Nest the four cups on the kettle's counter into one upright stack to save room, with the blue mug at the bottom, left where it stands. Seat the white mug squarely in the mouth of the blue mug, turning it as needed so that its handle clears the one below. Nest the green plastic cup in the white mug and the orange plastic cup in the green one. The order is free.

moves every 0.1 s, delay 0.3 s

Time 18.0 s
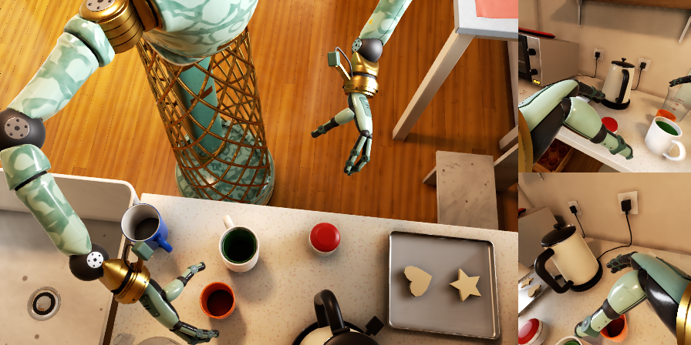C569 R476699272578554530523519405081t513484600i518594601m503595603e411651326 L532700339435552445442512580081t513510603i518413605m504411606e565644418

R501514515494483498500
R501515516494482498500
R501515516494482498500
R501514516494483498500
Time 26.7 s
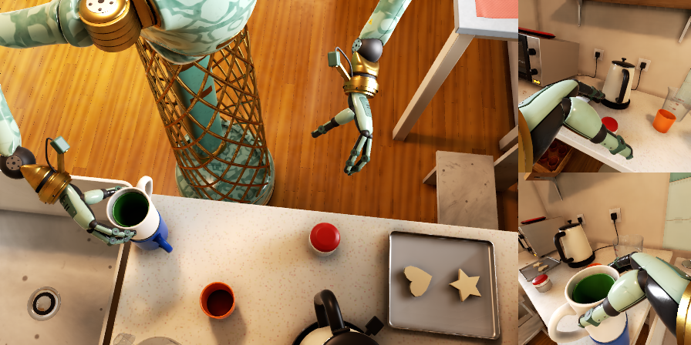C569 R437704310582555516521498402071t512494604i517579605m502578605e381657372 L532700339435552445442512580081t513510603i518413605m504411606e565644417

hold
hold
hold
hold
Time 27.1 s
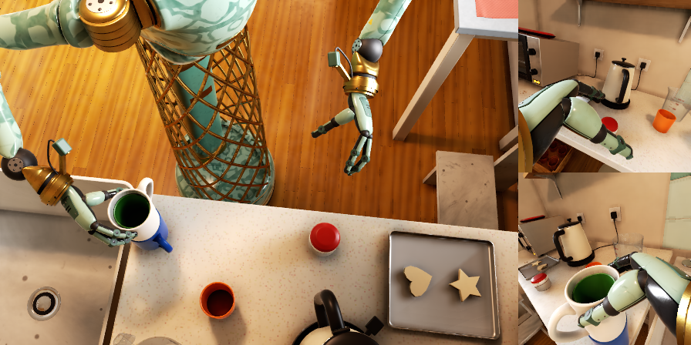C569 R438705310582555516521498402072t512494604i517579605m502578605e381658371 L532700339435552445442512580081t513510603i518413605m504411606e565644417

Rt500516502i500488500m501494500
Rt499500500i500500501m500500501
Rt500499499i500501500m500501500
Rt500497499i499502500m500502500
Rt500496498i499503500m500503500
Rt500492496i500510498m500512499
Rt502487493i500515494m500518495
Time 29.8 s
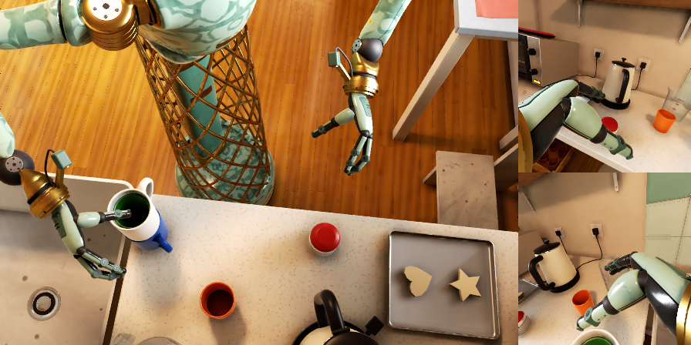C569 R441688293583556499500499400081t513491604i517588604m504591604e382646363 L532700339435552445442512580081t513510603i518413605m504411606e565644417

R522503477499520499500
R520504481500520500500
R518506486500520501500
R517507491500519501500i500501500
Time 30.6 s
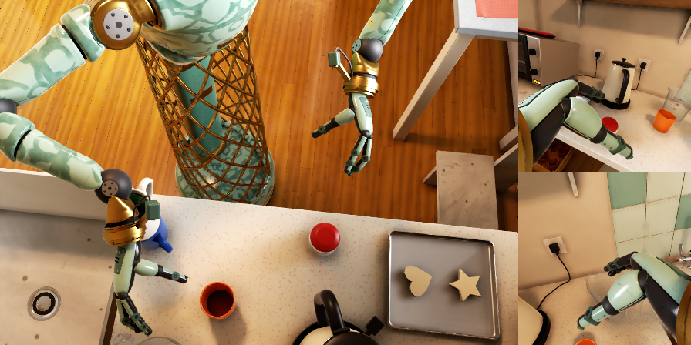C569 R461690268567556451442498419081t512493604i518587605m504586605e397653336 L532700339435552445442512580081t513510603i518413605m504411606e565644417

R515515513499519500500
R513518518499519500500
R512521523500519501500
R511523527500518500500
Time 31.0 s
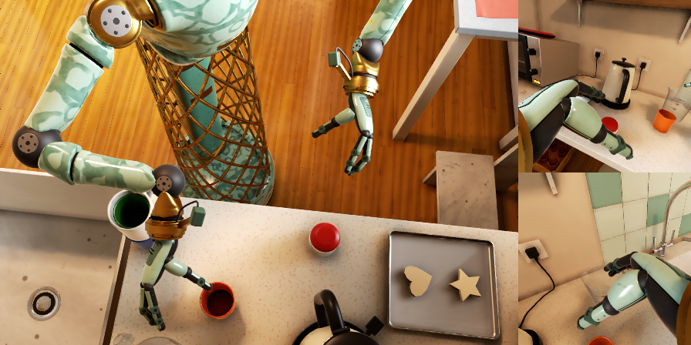C569 R468695269550556434421498439081t512492604i518587605m504586605e410667329 L533700339435552445442512580081t513510603i518413605m504411606e565644418

R509521525500515500500e533525506
R508515519500510500500e525524510
R514508515499505498500e524537524
R505509514500506500500e524548541
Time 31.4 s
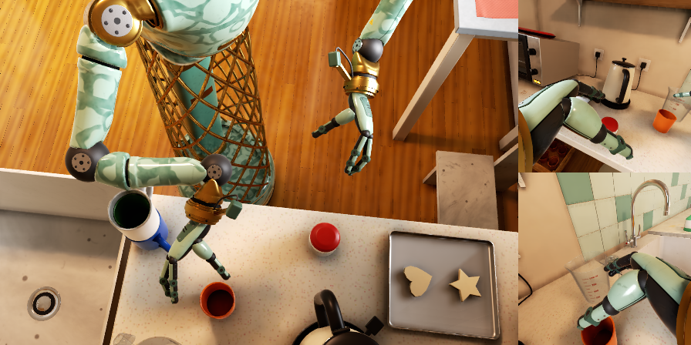C569 R472705279530556423407498462081t512492604i518587605m504586605e426679327 L533700339435552445442512580081t513510603i518413605m504411606e565644417

R494513514501509502500e519534535
R496514515500509502500e516516519
R503513516499508500500e519511516
R504511514500507500500e518509516
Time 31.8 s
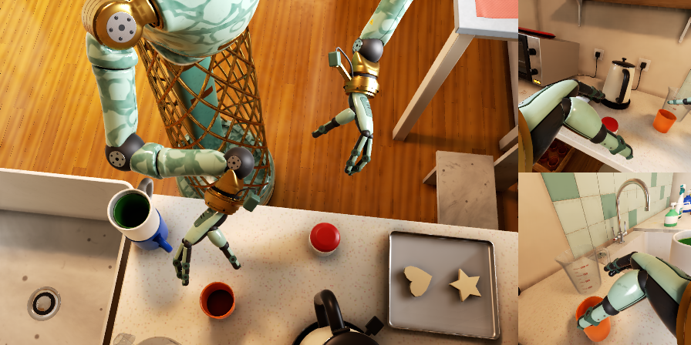C569 R475710285521557420404498474081t512492604i518587605m504586605e436694338 L533700339435552445442512580081t513510603i518413605m504411606e565644418

R501506507e511504508
hold
hold
hold
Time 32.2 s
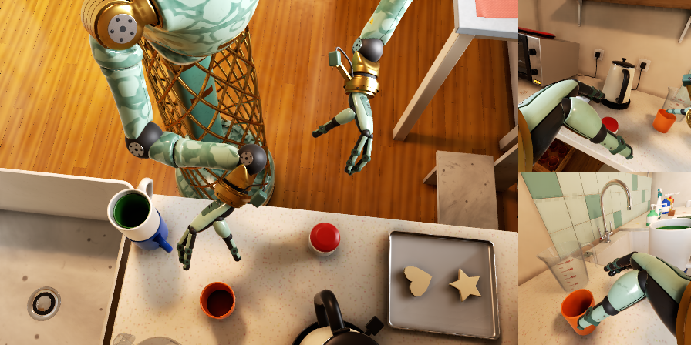C569 R476715291511557418401497485081t512492604i518587605m504586605e443701346 L533700339435552445442512580081t513510603i518413605m504411606e565644417

R499499501
R499500500
R501506495500501500500
R502514490500503500500
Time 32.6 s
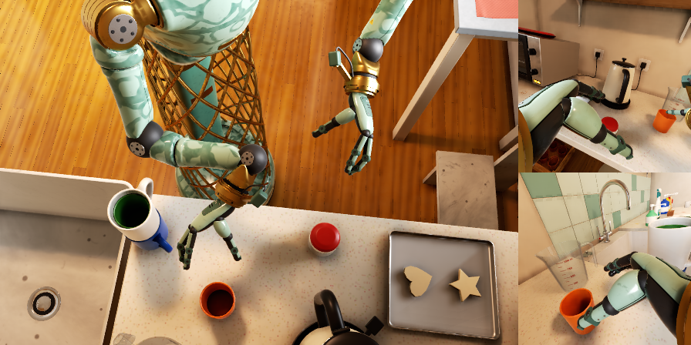C569 R475715291511557418401497485081t512492604i518587605m504586605e443701347 L533700339435552445442512580081t513510603i518413605m504411606e565644417

R504521485500504500500
R505524481500504500500e519490490
R504522480500503499500e518487486
R501519481e516487488
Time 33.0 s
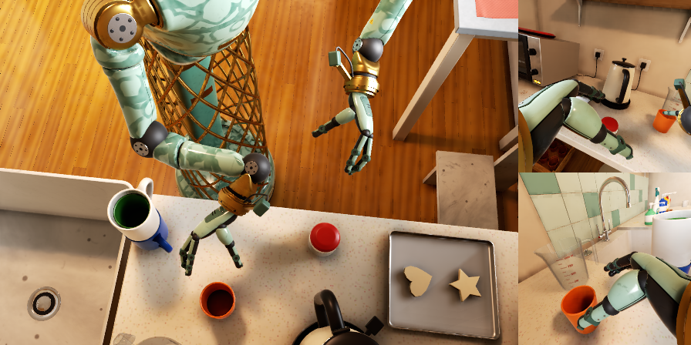C569 R476720287508557418401497488081t512492604i518587605m504586605e445701347 L533700340435552445442512580081t513510603i518413605m504411606e565644417

R499515484e515489490
R499510488500500500500e514489493
R499506493e511491495
R499503497e508494497
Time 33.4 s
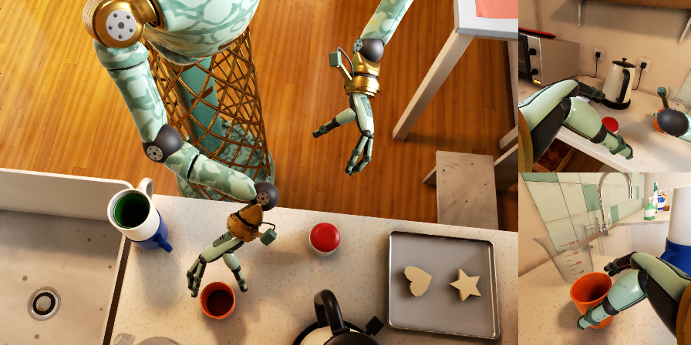C569 R478729278505556418400497492081t512492604i518587605m504586605e452696342 L533700339435552445442512580081t513510603i518413605m504411606e565644417

hold
hold
Rt500504500i500496500m500496500
Rt500513500i500488500m500488500
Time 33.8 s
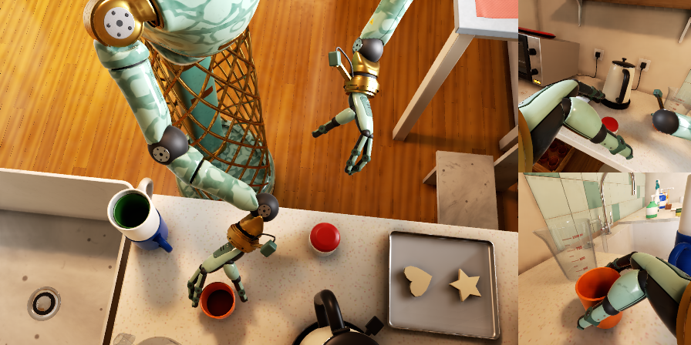C569 R478732275505556418400497492081t512492604i518587605m504586605e455693340 L533700339435552445442512580081t513510603i518413605m504411606e565644418

Rt500513500i500488500m500488500
Rt500511500i500489500m500488500
Rt500504501i500498501m499500500
Rt501515501i500492501m500499500
Rt502527498i500485500m500495499
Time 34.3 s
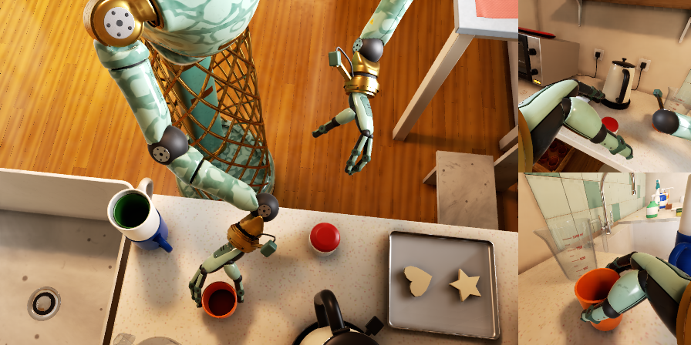C569 R478732275505557418400497492062t512502604i518577605m504577605e455693340 L533700339435552445442512580081t513510603i518413605m504411606e565644418

Rt502527497i499482499m500493499
Rt502526497i499480499m500490499
hold
hold
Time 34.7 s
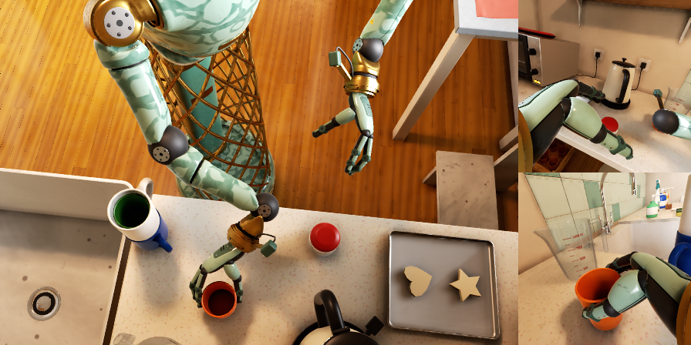C569 R478732275505557418400497492059t513505605i518577606m503576605e455693340 L533700339435552445442512580081t513510603i518413605m504411606e565644418

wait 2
R498498502
R497498502
Rt501526496
hold
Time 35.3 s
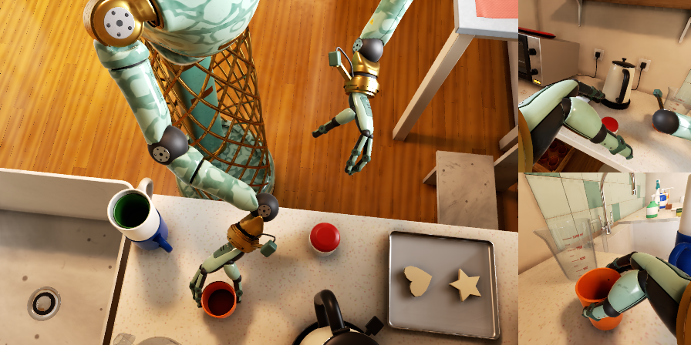C569 R478732275505557418400497492058t513505605i517576606m503575605e455693340 L533700339435552445442512580081t513510603i518413605m504411606e565644418

hold
R499489501
R499477501e492492489
R498466501500496500500e482488482
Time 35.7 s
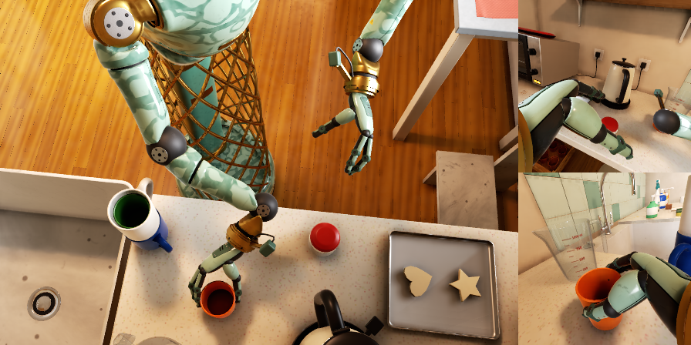C569 R478732275505557418400497492058t513505605i517576606m503575605e454693340 L533700339435552445442512580081t513510603i518413605m504411606e565644418

R497458501500491500500e475487481
R496452501500489500500e474486484
R496449500499488500500
R494449498499486500500
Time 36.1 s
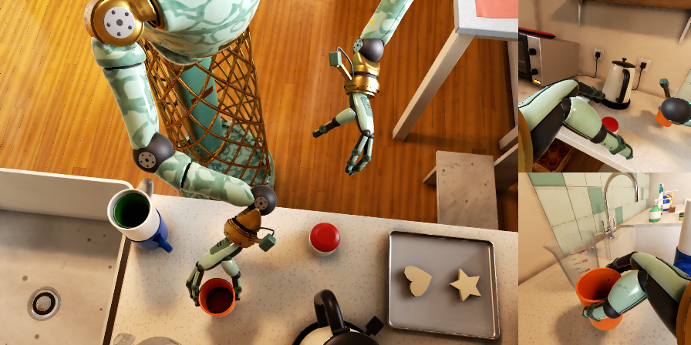C569 R478721275509557418401497487058t513505605i517576606m503575605e449691336 L533700339435552445442512580081t513510603i518413605m504411606e565644418

R491451495499485500500
R486456491499484500500e466470487
R483463489500483500500e461465490
R481471491500482500500e459467498
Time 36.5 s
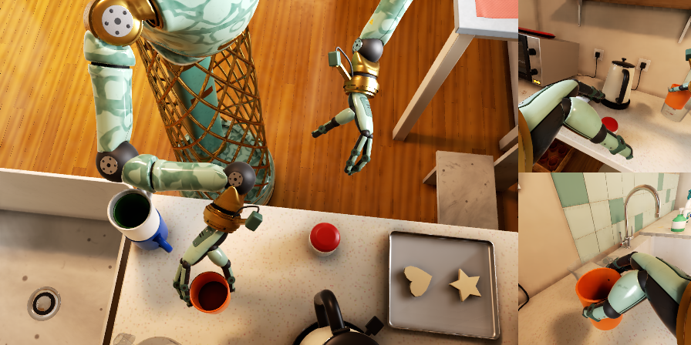C569 R476699274526557422406498467058t513505605i517576606m503575605e436684329 L532700339435552445442512580081t513510603i518413605m504411606e565644418

R482477494499482500500e460470505
R483483499499482500500e461471511
R484488503500482500500e464471515
R485491507500482500500
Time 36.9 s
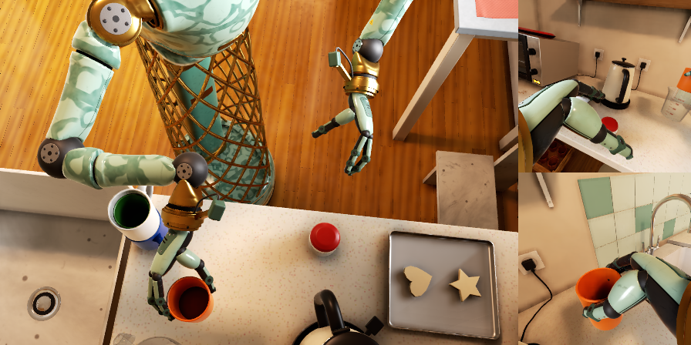C569 R470684270546556431418498443058t513505605i517576606m503575605e419670325 L532700339435552445442512580081t513510603i518413605m504411606e565644418

R486492510500482500500
R487492512500482500500
R487493515500482500500
R487495518499482500500
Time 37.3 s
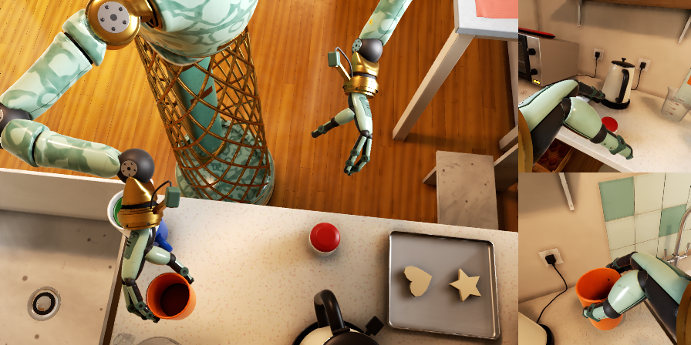C569 R463679271563556446436497423058t513505605i517576606m503575605e401656332 L532700339435552445442512580081t513510603i518413605m504411606e565644418

R487496520499482500500t500526497m501491499
R486498522500482500500
R485500524500482500500
R484501527500482500500
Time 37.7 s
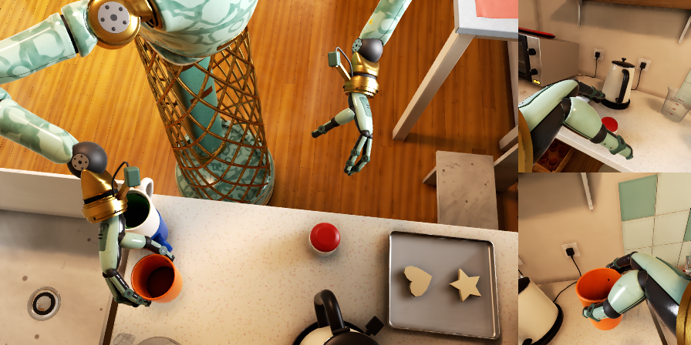C569 R458677278575556465460497409058t513505605i517576606m503575605e391645345 L532700339435552445442512580081t513510603i518413605m504411606e565644418

R483502530500481500500
R481504532500481500500
R480506534500482500500e498490519
R480508535500483500500t503526497e498495516
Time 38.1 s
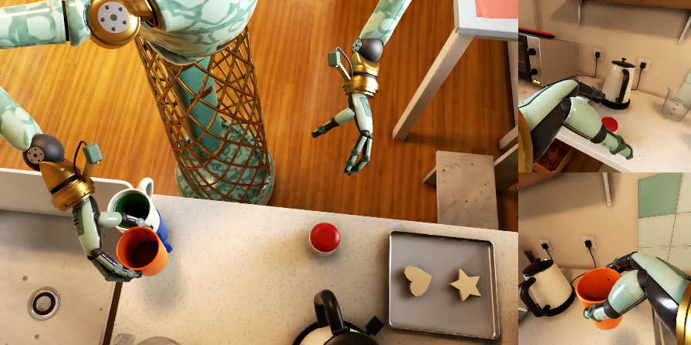C569 R451677289582556486486497401058t511505605i518576606m504575605e386636357 L532700339435552445442512580081t513510603i518413605m504411606e565644418

R481509534501484501500e499497512
R485508528501486501500e500498507
R489506521500490501500
R495504511500495500500
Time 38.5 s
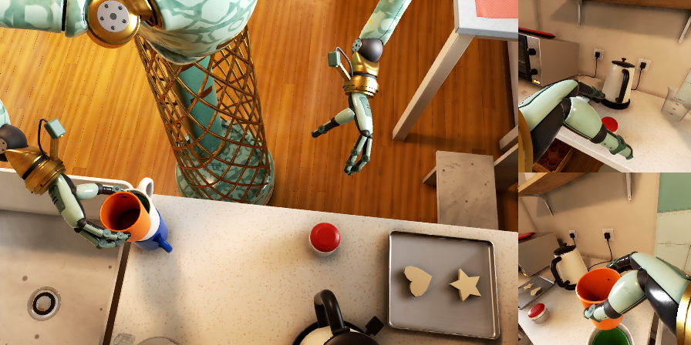C569 R442679304583556508512496401058t511505605i518576606m504575605e385631368 L532700339435552445442512580081t513510603i518413605m504411606e565644418

R499501504500498500500
hold
Rt504526497
hold
